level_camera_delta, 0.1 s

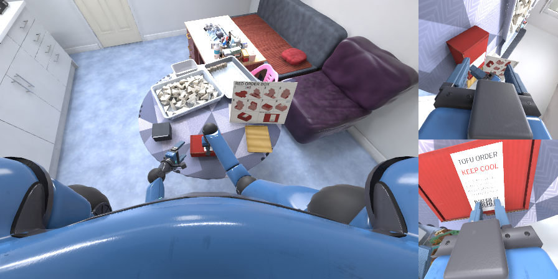R 6 817 374, 1 100 2, 100 -1 7, 30. L -153 734 326, 37 47 80, 0 -86 51, 80. Base. Head 0 62. Camera 897, 0 88 47, 100 0 0

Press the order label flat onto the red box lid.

R500503500499500500501 L500500501500500500500 B500500500
